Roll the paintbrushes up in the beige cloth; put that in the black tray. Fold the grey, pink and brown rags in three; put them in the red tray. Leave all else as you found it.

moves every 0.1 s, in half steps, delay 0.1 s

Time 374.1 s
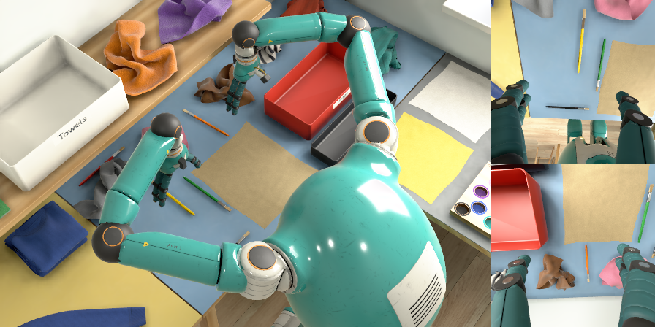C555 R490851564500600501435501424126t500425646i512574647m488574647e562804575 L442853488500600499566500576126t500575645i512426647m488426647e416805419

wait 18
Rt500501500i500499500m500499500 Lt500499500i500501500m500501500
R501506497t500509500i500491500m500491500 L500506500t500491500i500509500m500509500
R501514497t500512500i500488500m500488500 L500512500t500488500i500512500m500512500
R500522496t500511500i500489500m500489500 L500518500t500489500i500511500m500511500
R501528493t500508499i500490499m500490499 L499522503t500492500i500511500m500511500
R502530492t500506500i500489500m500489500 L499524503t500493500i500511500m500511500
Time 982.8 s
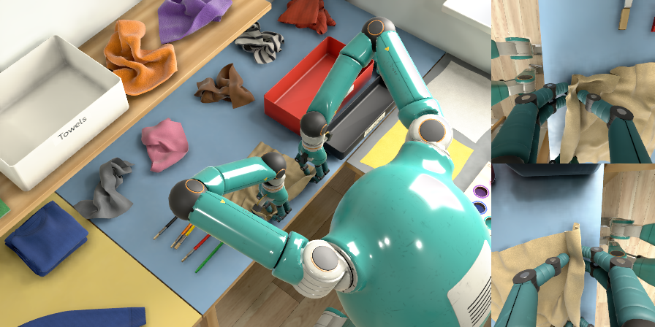C555 R535896521501600499576498435017t500483645i512516646m488516646e579804571 L506896488501600499424501565016t500518645i512484646m488484646e457803443

R514500488t500497500 L514500488
R516500487i500502500m500502500 L516500487
R517500486 L517500486
R517498486 L516498484
R516496487t500499500i500501500m500501500 L516496484t500501500i500499500m500499500
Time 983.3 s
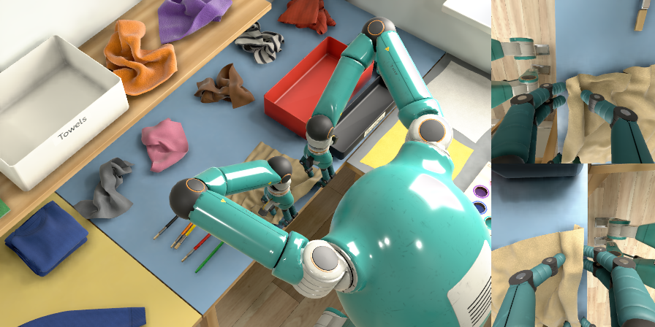C555 R539896518501600499576498435022t500480645i512519647m488519647e579804572 L510896484501600499424501565022t500520645i512481646m488481647e457803444

R514490488 L514490488
R509482491t500498500i500502500m500502500 L510482492t500502500i500498500m500498500
R503466496t500499500 L502466499
R494454506e515464494 L494454506e503466485
R482448517 L483448514e502462478
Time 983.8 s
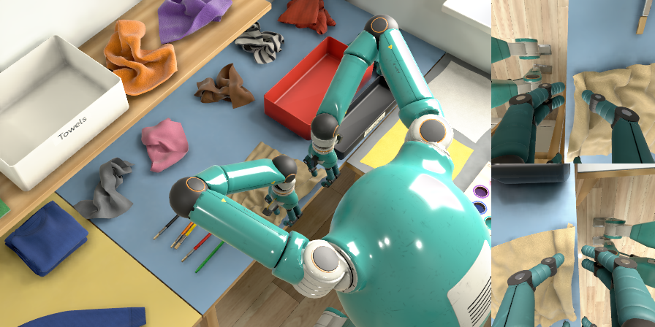C555 R541889517501600499576499435026t500478646i512521647m488521647e581799571 L511889483501600499424501565025t500522645i512479646m488479647e458798442

R469446526 L470446525
R457452535 L458452536
R451462543 L449462544
R444474549 L444474549
R444486547 L444486549
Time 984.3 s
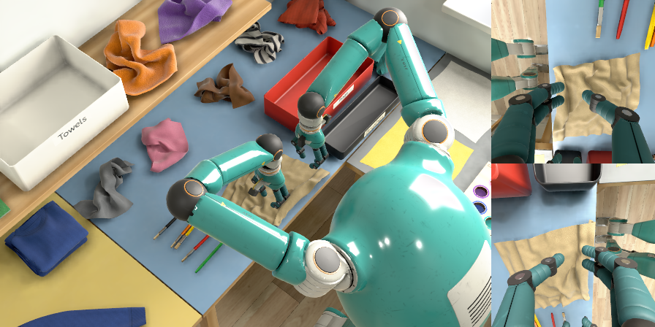C555 R529877527501600499576498435026t500478646i512521647m488521647e584795570 L500878493501600499424502565026t500522645i512479646m488479647e457794437

R463494529 L464494531
L487498509
hold
hold
hold
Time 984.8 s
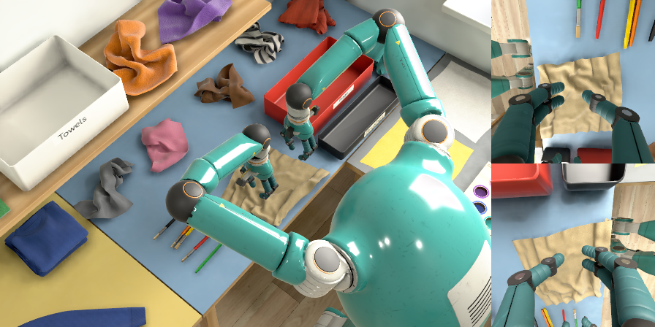C555 R525876530501600499576498435026t500478646i512521647m488521647e583795570 L495877497501600499424501565026t500522645i512479646m488479647e457795437

hold
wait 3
R489504508 L491504505500498500500
R477510517500498500500e487504498 L481510508500494500500
R465516524500496500500e479504495 L469516510500490500500
R457520530500494500500 L459518513500486500500
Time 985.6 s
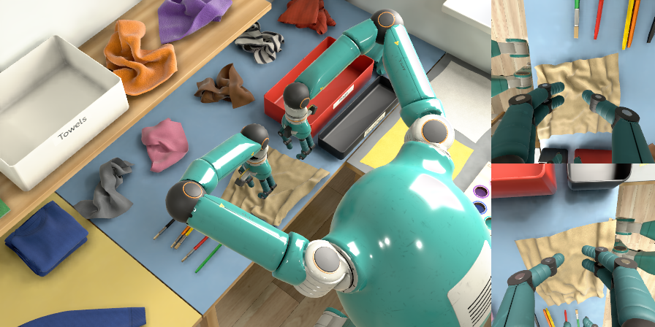C555 R522878533501600499576498435026t500478646i512521647m488521647e580796570 L493878498501600499422501563026t500522645i512479646m488479647e456796437

R454522532500494500500 L456520515500484500500
R453522535501494502500 L456522515500484500500e497508499
R450520534501494502500 L456520515501484502500e498506501
R452520533501494502500 L457518517501484502500
R452520533501492502500 L456520515500484500500
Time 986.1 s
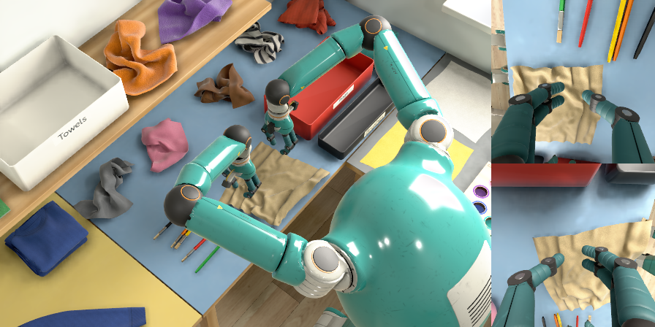C555 R509883542501600499580498440026t500478646i512521647m488521647e572801568 L481884502501600499414501551026t500522645i512479646m488479647e455799437

R454524532 L459522513500486500500
R461528528501496502500 L466528512501488502500
R472534520501496502500 L474534510501492502500
R485534510 L485536506500494500500
R493526504 L495530503
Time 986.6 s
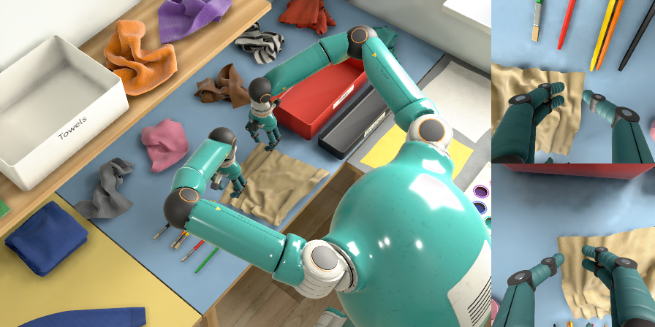C555 R499891549501600499583499444026t500478646i512521647m488521647e566808567 L472891505501600499409501541026t500522645i512479646m488479647e454805439

R498514501 L500518500
R500506500500500500500
hold
hold
hold
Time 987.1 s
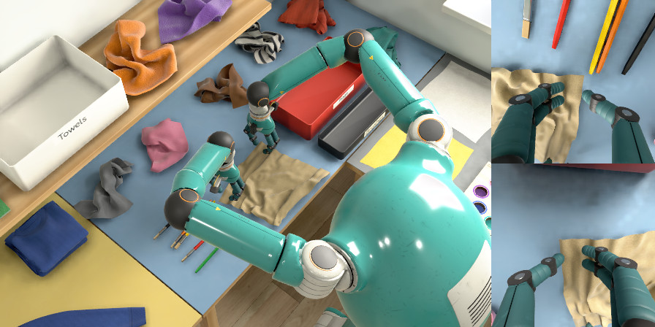C555 R498894549501600500583499444026t500478646i512521647m488521647e565809567 L472894505501600499409501541026t500522645i512479646m488479647e454806439

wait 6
R500502500 L500502500
R500504500 L499506498
R500506500 L499508498
R500508500 L500506500
R500508500 L500506500
R500506500 L500506500
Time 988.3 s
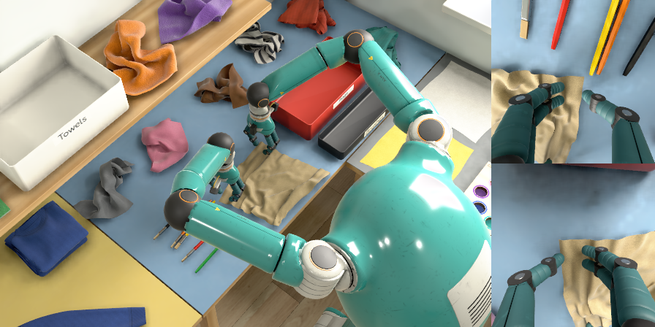C555 R498896549501600499583499444026t500478646i512521647m488521647e565810567 L471896505501600499409501541026t500522645i512479646m488479647e454807439

R500506500 L500506500
R500506500 L500506500
R500508500 L500508500
R500508500 L500508500
R500506500 L500506500
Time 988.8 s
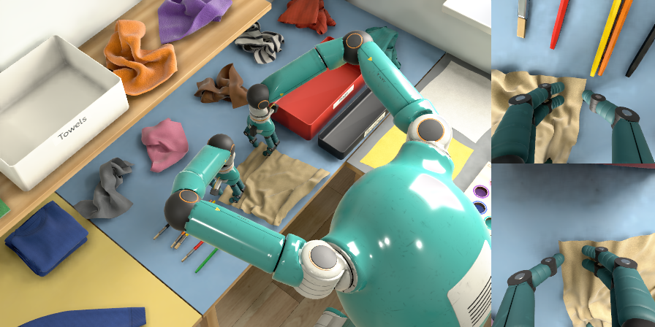C555 R498897549501600500583499444026t500478645i512521647m488521647e564811567 L472898505501600499409501541026t500522645i512479646m488479647e454808440

R500500500t500499500 L500500500
Lm500499500
hold
Li500499501
hold
Li500499501
hold
R500502500 L498502501
R500504500 L498504501i500498500
R500506500 L500506500
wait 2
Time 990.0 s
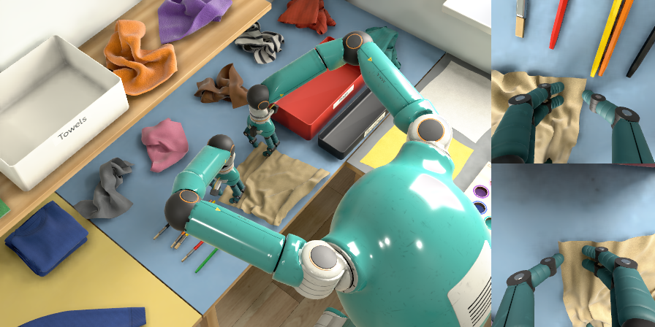C555 R498897549501600500583499444027t500478645i512521646m488521647e564811567 L471898505501600499409501541026t500522645i512479646m488479646e454808440

Rm500501500
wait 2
Ri500501500
Rt500501500i500499500m500499500 Lt500499500i500500501m500501500
Rt500504499i500497499m500496499 Lt500495499i500503500m500503500
R502506499t500508498i500494499m500494499 L500506500t500492498i500505499m500506499
R502506499499498498500t500508497i500494498m500494498 L498506501499500498500t500492497i500506498m500506498
R500506500t500507498i500495499m500495499 Lt500494498i500506499m500506499
Rt500504499i500496499m500496499 Lt500496499m500504499
Ri500497500 L500504500i500503500m500503500
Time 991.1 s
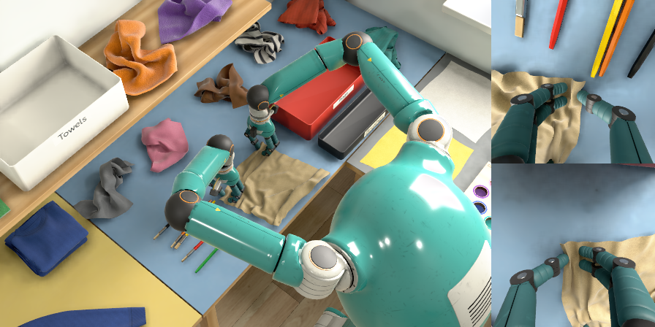C555 R498898549502600499583498444010t500487643i512515644m488514645e564812567 L471898505502600499409502541010t500513643i512486645m488486645e454809440

R500504500t500502500i500497500m500497500 Lt500498500i500503500m500503500
R500506500t500502500 L500506500t500498500
R500506500499500498500t500502500i500498500m500498500 Lt500498500i500502500m500502500
Rt500502500i500498500m500498500 Lt500498500i500502500m500502500
Rt500502500i500498500m500498500 L497506499499500498500t500498500i500502500m500502500
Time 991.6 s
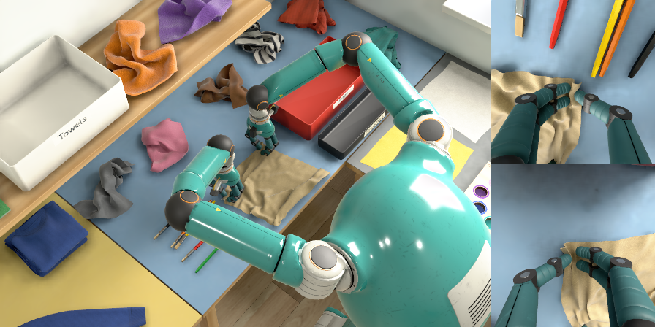C555 R498898549502600499583497444005t500489642i512511644m488511644e564812566 L472898505502600499409502541004t500510643i512489644m488489644e454809440

Lt500498500i500502500m500502500
Rt500502500i500498500m500498500 Lt500498500i500502500m500502500
L500506500m500502500
R501506502499500498500t500502500m500498500 Lt500498499i500502500m500502500
Ri500498501 Lt500498499i500502500m500502500
Rt500502500 L499506498499500498500
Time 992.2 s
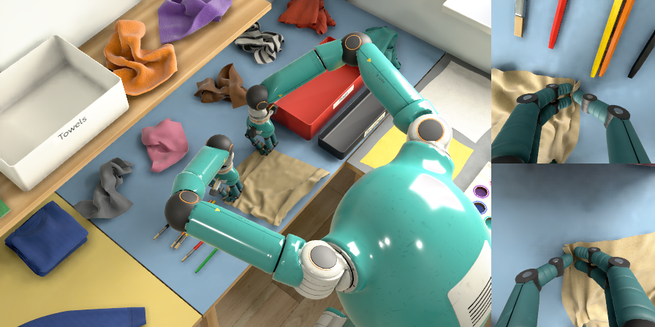C555 R498898549502600499583497444000t500492642i512509644m488509644e564812566 L471899505503600499409503541000t500508642i512491644m488491644e454809440

Ri500498500m500498500 L499506498t500498500
Rt500502500i500498500 Lm500501500
Rm500498500
Rt500502499i500498500m500498500 L500508500i500502500m500502500
R501504502t500502499 Lt500498499
Rm500498500 L499506498
hold
R499506503t500502500
Ri500499500
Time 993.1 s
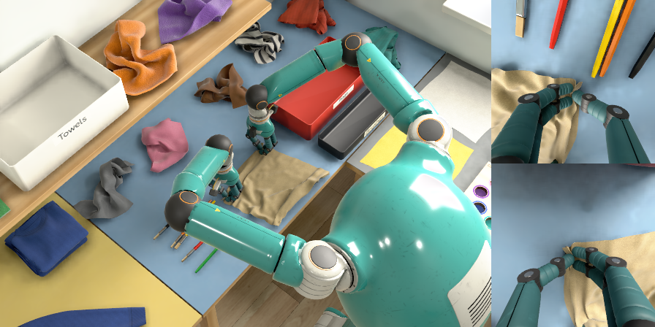C555 R498898549503600498583497444000t500494643i512506644m488506645e564812566 L472898505503600499409504541000t500507643i512492644m488492645e454809440

Li500502500
Rt500503499i500498500
Rm500498499
Lm500502500
Ri500498500
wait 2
R501500502 L497502499500502500500t500497500i500502500
R501494502499502498500 L498494501500504500500
R499484503497504499500 L498486501500504500500t500496499m500502499
R499476503498504501500i500498500m500497500 L497478504500506500500i500503499m500503499
R500474504500504500500i500498499 L496474509500508500500t500496498
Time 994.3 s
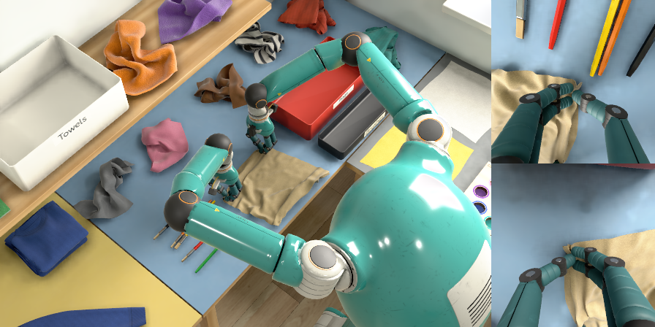C555 R498895550503600497582496443000t500495642i512505645m488505644e565811567 L471896505503600498410504544000t500507643i512492645m488493645e454808439

R501476506500504500500t500502499 L495474512500508500500
R501478506t500497503i500500502m500501502 L494478515500508500500
R502488504500502500500t500499503i500499502m500499502 L496488509500506500500
R501496502
Rt500501500i500499500m500499500
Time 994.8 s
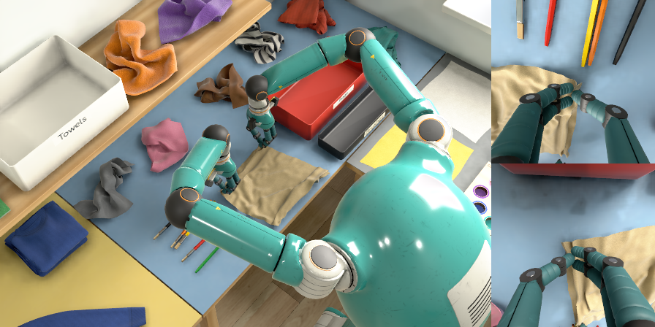C555 R499891551503600497580496441000t500493645i512505647m488505647e566809567 L470891508503600498413504549000t500506643i512492645m488493645e454807440

Rt500505498i500496498m500495498 L500500500
Rt500508496i500493497m500493497
Rt500505498i500495498m500495498
Rt500502499i500498499m500498499
Ri500499500
hold
Rt500502499
Rt500496500i500504500m500504500
Rt500486501i500514501m500515501
Rt500481501i500515500m500515500
Rt500483500i500518500m500518500
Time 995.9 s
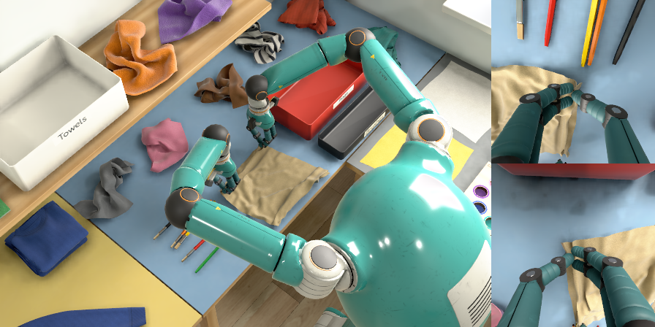C555 R499891551503600497580496441013t500483646i512514647m488514647e566809567 L470891508503600498413504549000t500506643i512492645m488493645e454807440

Rt500490500
Rm500508500
hold
hold
hold
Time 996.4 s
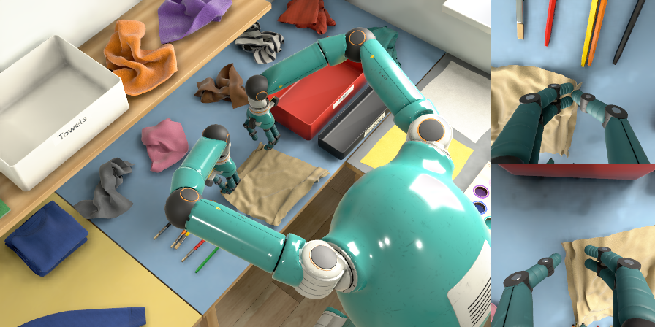C555 R499891551503600497580496441035t500473646i512526647m488526646e566809567 L470891508503600498413504549000t500506643i512492645m488493645e454807440

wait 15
R502504495
R504510491501498502500
R507516485
R508518482501496502500
R507516485
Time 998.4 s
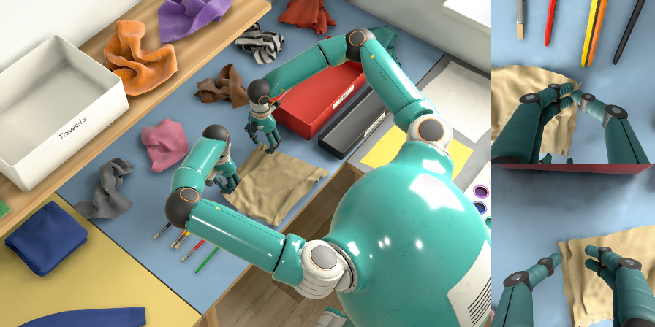C555 R500893548502600498581497442035t500473646i512526647m488526646e566809567 L470891508503600498413504549000t500506643i512492645m488493645e454807440

R505512488
hold
hold
R500500500
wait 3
R500502500
R500504500503498501500
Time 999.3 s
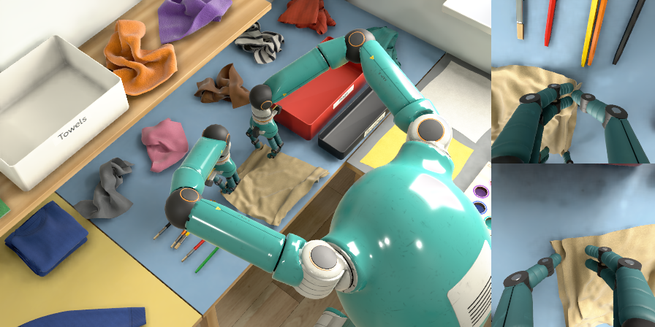C555 R501895546502600498582497442035t500473646i512526647m488526646e566810567 L470891508503600498413504549000t500506643i512492645m488493645e454807440

R500506500
R500506500500500500500
R500508500
R500508500
R502506499
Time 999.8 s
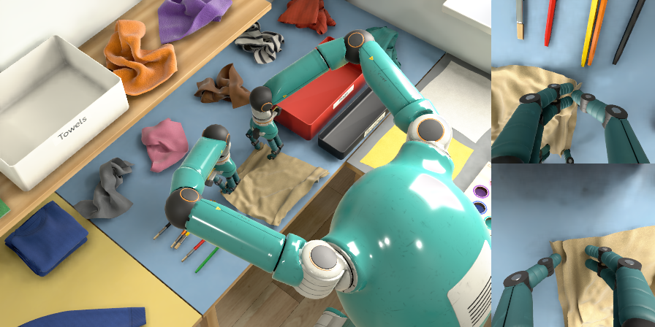C555 R501897546502600499582498443035t500473646i512526647m488526646e565811567 L470891508503600498413504549000t500506643i512492645m488493645e454807440

R502506499
R501508502
R500500500
Rt500499500
hold
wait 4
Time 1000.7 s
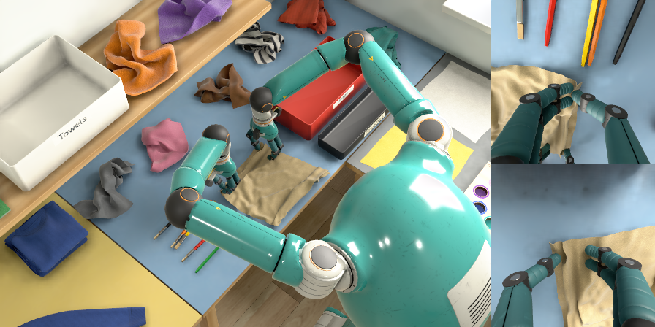C555 R501897546501600499582498443035t500474645i512526647m488526646e566811567 L470891508503600498413504549000t500506643i512492645m488493645e454807440

R500502500
R500504500
R500506500
Rt500499501
R503506501
hold
Rt500498501
hold
R500508500
hold
Rt500500501i500499500
Rt500504499i500497499m500497499
R503506501t500507498i500494499m500494499
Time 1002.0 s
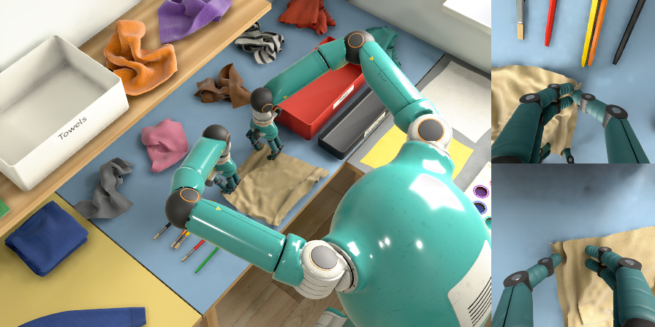C555 R501897546501600499582499443034t500474645i512525647m488526646e566811567 L470891508503600498413504549000t500506643i512492645m488493645e454807440

Rt500511497i500492498m500492498
R502506499i500493499m500493499
R500504500499500498500t500507499i500494499m500494499
R500504500t500505499i500495499m500495499
R500506500499500498500t500503500i500496500m500497500
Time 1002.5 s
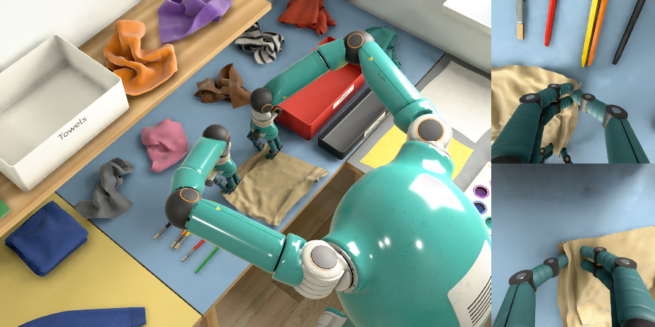C555 R501898546502600499582498443014t500486642i512516645m488516645e565812567 L470891508503600498413504549000t500506643i512492645m488493645e454807440

Rt500501501
Rt500499501i500499501m500500501
hold
Rt500498502
R500508500499500498500t500499501m500499500
R500506500t500503500i500497500m500497500
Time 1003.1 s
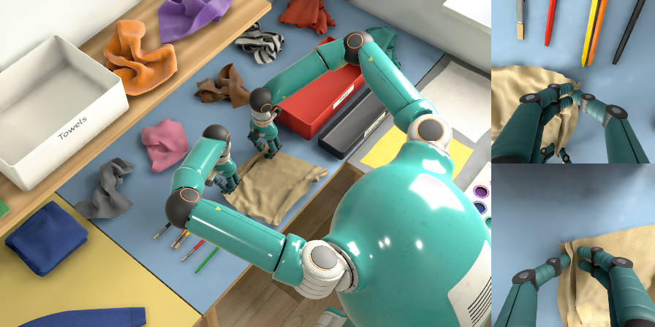C555 R501898546503600498582497443009t500488643i512514645m488514645e565812567 L470891508503600498413504549000t500506643i512492645m488493645e454807440

Rt500504499i500496499m500496499
Rt500505499i500495499m500495499
Rt500504499i500495499m500496499
R502506499499500498500m500496499
Rt500503500i500497500
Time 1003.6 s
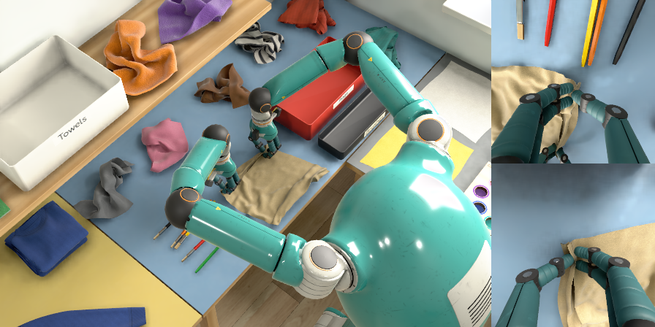C555 R501898546503600498582496443000t500493642i512509644m488509644e565812567 L470891508503600498413504549000t500506643i512492645m488493645e454807440

Ri500497500m500497500
hold
Rt500503499i500496499m500497500
Rt500504499m500497499
R500506500499500498500i500496499m500497499
Rm500497499
hold
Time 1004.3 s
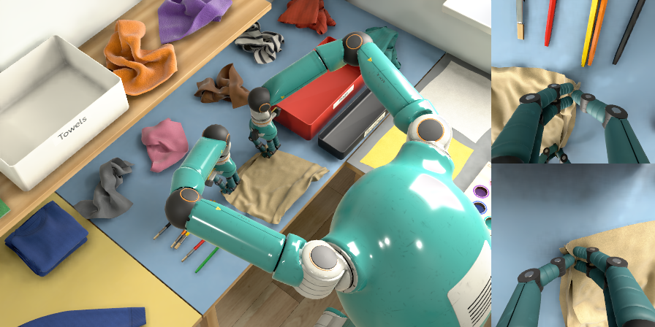C555 R501898546504600498582495443000t500494643i512508645m488507645e564812567 L470891508503600498413504549000t500506643i512492645m488493645e454807440

Rt500504499
Ri500495499m500496499
hold
hold
Rt500505498
hold
Ri500495498m500496499
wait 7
R501498502 L499498503500502500500
R500488504 L497494504500504500500
R497472506498502501500i500495498m500495498 L498486505500506500500
R495460507t500506498 L499482507500510500500
R496456509501504502500 L499476510500510500500
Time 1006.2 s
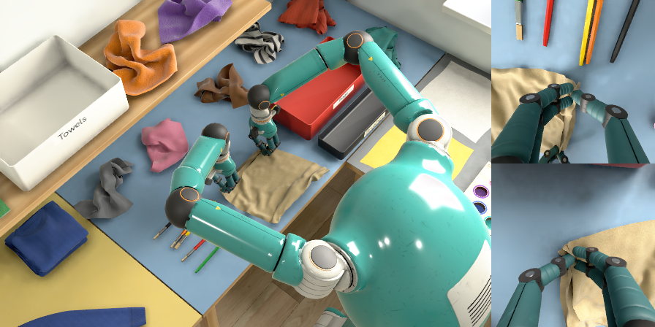C555 R500894547504600497581495442000t500494643i512507645m488507645e566810567 L470889509503600498415504552000t500506643i512492645m488493645e455806440

R498456513501504502500 L496472514500510500500
R498458513500504500500i500494498 L493468517501508502500
R498460513500506500500 L493466515501508502500
R496458514500506500500 L493462515500508500500
R497458515500506500500t500506497 L493460517500510500500
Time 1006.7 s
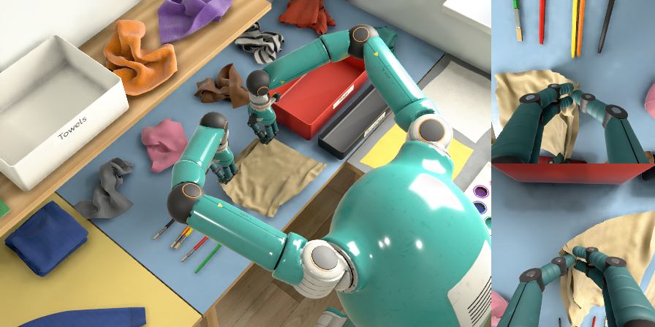C555 R499881551503600497578496438000t500494644i512507645m488507645e568805567 L468880513503600498420503560000t500506643i512492645m488493645e456803442

R497458515500504500500 L493462517500510500500m500503499
R496458514500504500500 L494464515498508501500
R495458512500504500500 L494462515501506502500
R495458512500504500500 L493460515501504502500
R495458512 L492458511500502500500
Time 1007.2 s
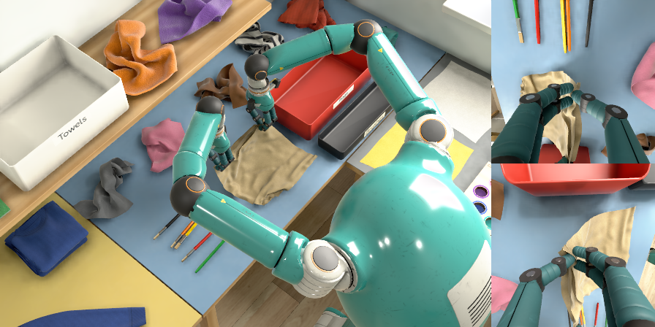C555 R499871554503600497576496435000t500494643i512507645m488507645e570800567 L466870517502600499424502565000t500506643i512492645m488493645e458799445

R492460511 L492458511i500504499
R491458509e495480491 L491458509
R491458509e497478490 L491460509
R492458511 L492458511
R492460511 L494458510
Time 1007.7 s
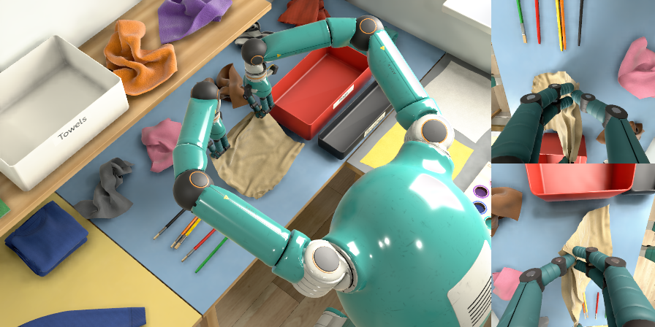C555 R497859557503600497576496435000t500494643i512507645m488507645e569795565 L464859520502600499424503565000t500506643i512493645m488493645e461795446

R491458509 L493458508
R491458509 L491458509
R494458506 L495458507
R496458505 L496458505
R497456504 L498456501
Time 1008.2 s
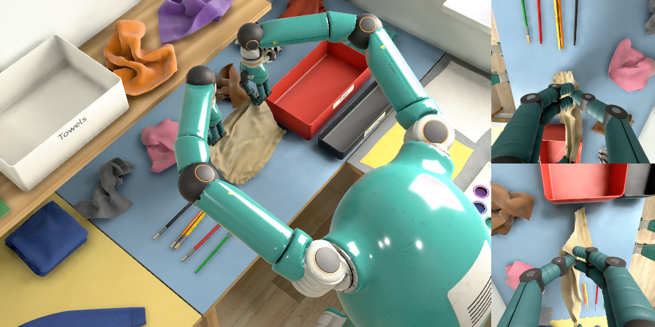C555 R495848560503600497576496435000t500494643i512507645m488507645e567792562 L462847522502600498424503565000t500506643i512493645m488493645e464791448

R499456503 L500456500
R500456500 L500456500
R500458500 L500458500
R500466500 L500466500
R500476500 L500476500
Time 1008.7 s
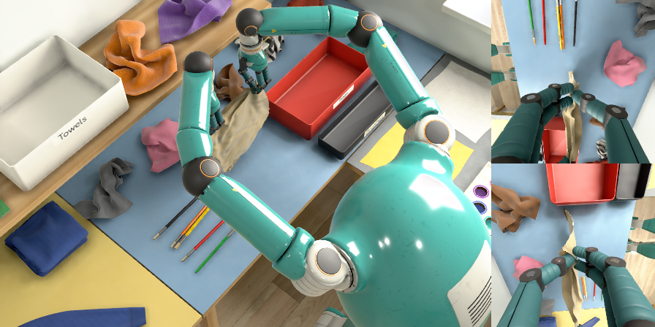C555 R494836560502600497576496435000t500494643i512507645m488507645e566788560 L462836522502600499424502565000t500506643i512493645m488493645e466787449

R500488500 L500488500
hold
hold
R500500500 L500500500
hold
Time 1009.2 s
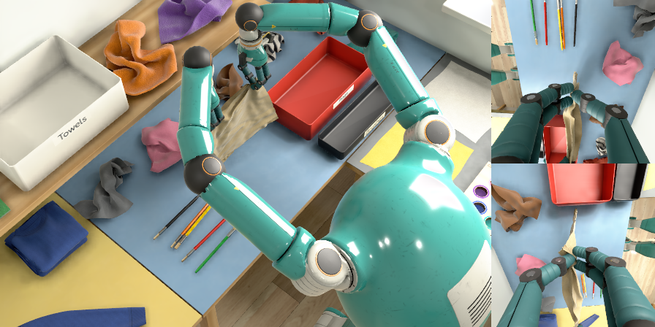C555 R494834560503600497576496435000t500494643i512507645m488507645e566787560 L462833522502600499424502565000t500506643i512493645m488493645e467786449

hold
hold
hold
hold
hold
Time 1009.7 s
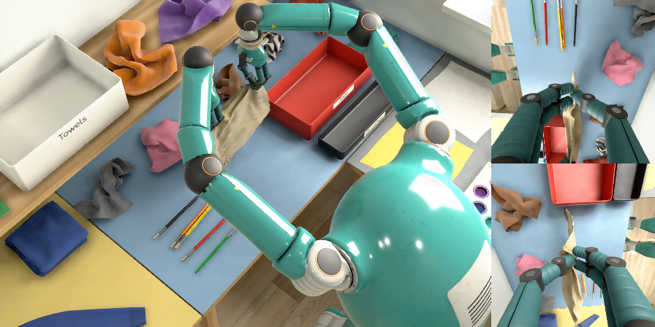C555 R494834560503600497576496435000t500494643i512507645m488507645e566787560 L462833522502600499424502565000t500506643i512493645m488493645e467786449

hold
hold
hold
hold
hold
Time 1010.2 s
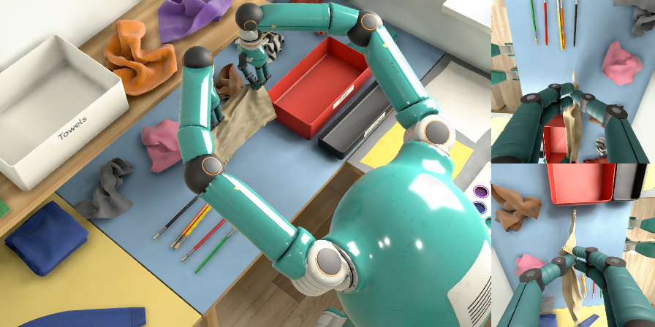C555 R494834560503600497576496435000t500494643i512507645m488507645e566787560 L462833522502600499424502565000t500506643i512493645m488493645e467786449

hold
hold
hold
hold
hold
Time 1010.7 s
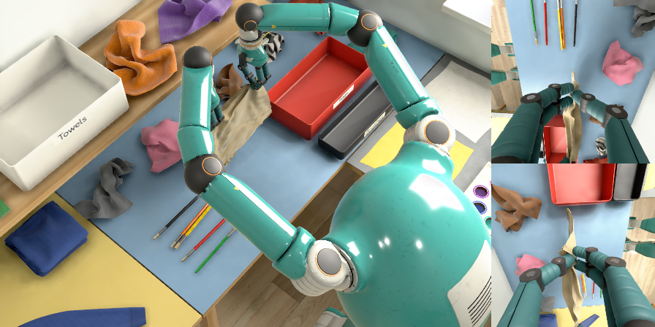C555 R494834560503600497576496435000t500494643i512507645m488507645e566787560 L462833522502600499424502565000t500506643i512493645m488493645e467786449

hold
hold
hold
hold
hold
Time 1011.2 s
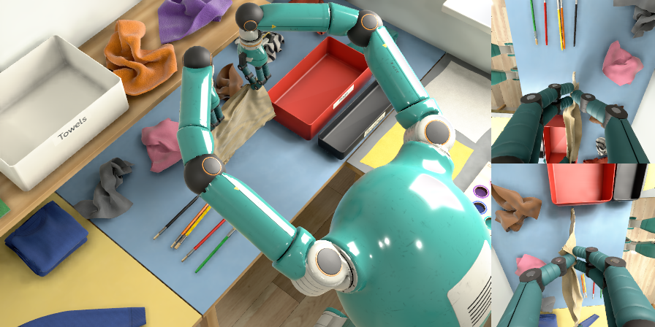C555 R494834560503600497576496435000t500494643i512507645m488507645e566787560 L462833522502600499424502565000t500506643i512493645m488493645e467786449

hold
hold
hold
hold
R499508498 L499502498
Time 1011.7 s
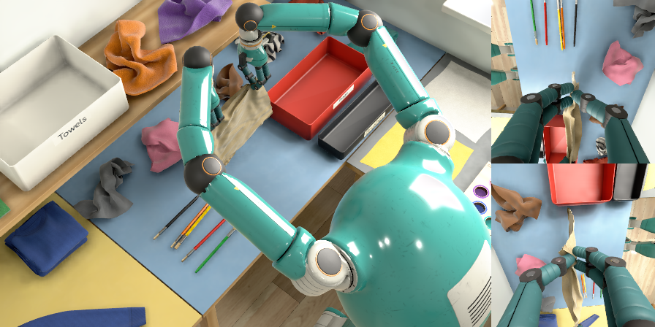C555 R494834560503600497576496435000t500494643i512507645m488507645e566787560 L462833522502600499424502565000t500506643i512493645m488493645e467786449

R497520495501500502500 L495506496e498496496
R498530492 L495514491e493498492
R501536493503500501500 L496520489e491500487
R504540491 L500528488m500504499e486508487
R508538489 L507530487
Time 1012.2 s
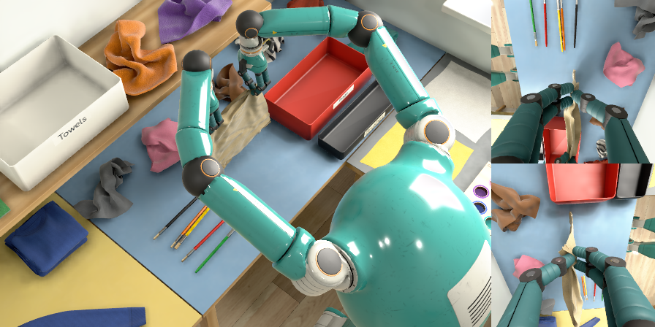C555 R494841558502600499576498435000t500494643i512507645m488507645e567789562 L461837520502600498424502565000t500506643i512493645m488493645e465787447

R512536489 L515534485
R516534487 L518534483t500496499
R520530482 L522532481
R523528480e518498508 L522530479
R526526481 L524528478t500495498
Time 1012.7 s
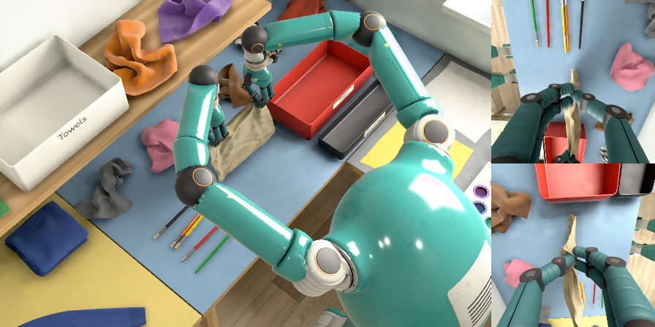C555 R498850554502600499576498435000t500494643i512507645m488507645e572791565 L466846516502600499424502565000t500506644i512493645m488493645e461789441

R523526480 L524528478
R522528481 L525530479i500504498
R523528480 L523530480
R523526480 L523530480
R522526481 L525530479499502498500m500504498
